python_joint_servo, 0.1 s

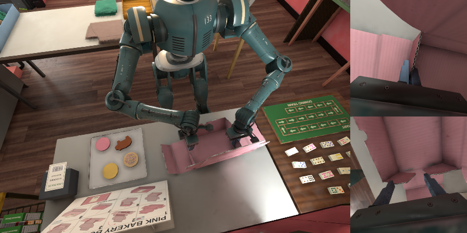R joints 64 29 -73 93 69 -94 -32, 465 -109 95, -2 1 -100, 100 3 -2, 75. L joints 63 31 -84 87 56 -74 61, 519 133 24, 23 0 -97, 2 -100 0, 3. Torso joints 368. Base. Camera 729 -233 831, -48 12 -87, 26 97 -1
right.servo_j([1.120, 0.506, -1.281, 1.626, 1.208, -1.644, -0.555])
right.gripper.move(0.075)
left.servo_j([1.105, 0.539, -1.472, 1.525, 0.977, -1.292, 1.058])
left.gripper.move(0.003)
torso.move(0.368)
base.move(0.000, 0.000, 0.000)

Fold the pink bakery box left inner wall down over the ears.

right.servo_j([1.121, 0.473, -1.292, 1.530, 1.176, -1.603, -0.612])
left.servo_j([1.100, 0.530, -1.472, 1.498, 0.996, -1.287, 1.039])
left.gripper.move(0.002)
torso.move(0.367)
